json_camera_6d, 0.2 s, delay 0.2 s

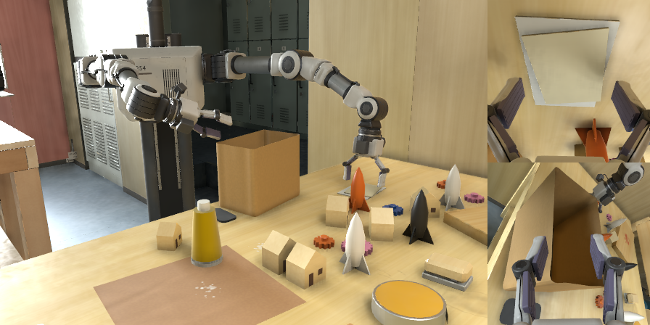R -60 -94 1150, 84 24 49, 53 -57 -63, 50. L 351 61 1260, -8 98 15, 74 16 -65, 96. Camera 1225, -3 -96 -27
{"right": {"position": [-0.060, -0.094, 1.150], "rotation": [-0.124, -0.786, 0.605, 0.528, -0.569, -0.631], "gripper": 0.050}, "left": {"position": [0.351, 0.061, 1.260], "rotation": [0.665, -0.063, 0.744, 0.743, 0.162, -0.650], "gripper": 0.096}}

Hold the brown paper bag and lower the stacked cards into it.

{"right": {"position": [-0.062, -0.094, 1.149], "rotation": [-0.119, -0.787, 0.606, 0.520, -0.569, -0.637], "gripper": 0.050}, "left": {"position": [0.351, 0.073, 1.264], "rotation": [0.667, -0.063, 0.742, 0.741, 0.156, -0.653], "gripper": 0.096}}
